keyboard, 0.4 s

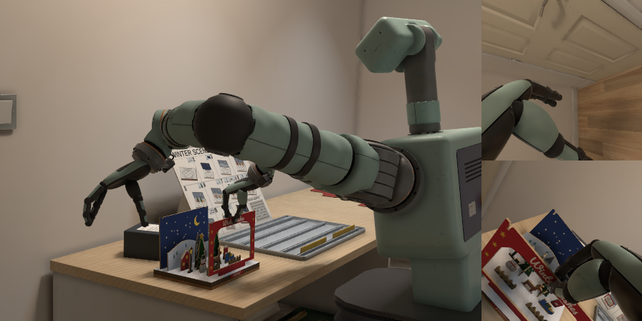R -6 356 1640, -7 100 5, -90 -9 43, 0, tips 14 34 104, 17 45 105, 4 44 105. L -215 276 1213, 4 93 -37, 98 3 19, 81, tips 13 10 103, 18 -89 104, 3 -90 105. Base. Camera 508, 0 13 99, 100 -4 0

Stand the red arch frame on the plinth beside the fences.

R> d2 f5 s2
